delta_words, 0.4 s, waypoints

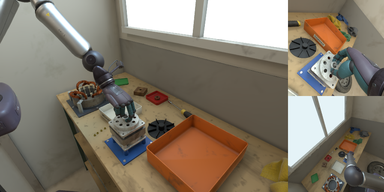R -92 389 500, 0 100 -2, 79 -1 -61, 20, tips 16 27 124, 24 64 125, 6 62 125, -10 43 56, -22 41 51. Base. Camera 1360, -3 51 86, 100 5 0

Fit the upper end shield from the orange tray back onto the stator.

R down 2 near 1 ccw 4 close 15t500522493i498490497m500490496r500500500l500500500 B500499500
